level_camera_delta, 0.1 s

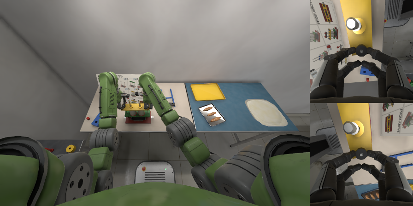R -39 640 409, 1 100 0, 13 0 99, 23, tips 19 -20 146, 18 20 146, -18 7 143, -18 -7 142. L -248 641 413, 0 100 -1, -13 -1 -99, 23, tips 19 19 146, 18 -20 146, -18 -8 143, -18 8 142. Base. Camera 1677, 0 83 56, 100 0 0

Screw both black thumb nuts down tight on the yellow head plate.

R497500491500559501485t500508498i500487496m500497499r500503499 L504499508501559500485t500491498i500513496m500503499r500497499 B500500500
